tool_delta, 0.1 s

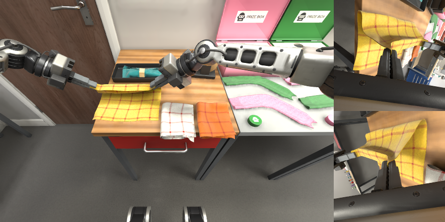R -45 358 398, -76 65 10, 65 76 5, 2. L -265 358 396, 75 65 11, 65 -76 -4, 2. Base. Head 0 52. Camera 1250, 0 79 62, 100 0 0

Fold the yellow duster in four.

R485508505497497501501 L485492506502496499501
